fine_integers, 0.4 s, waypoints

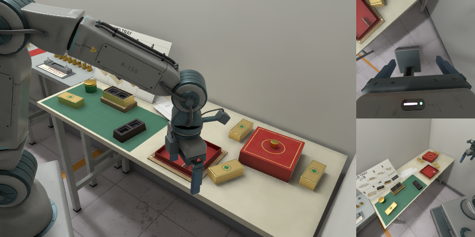R 449 -162 252, 0 0 -100, 0 -100 0, 110. Base. Camera 195 -648 777, 36 75 -56, 91 -41 3
44875,-16200,25158,31415,1,-2,11000,0,0,0

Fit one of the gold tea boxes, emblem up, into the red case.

45545,-15754,24640,31415,1,-2,7800,0,0,0
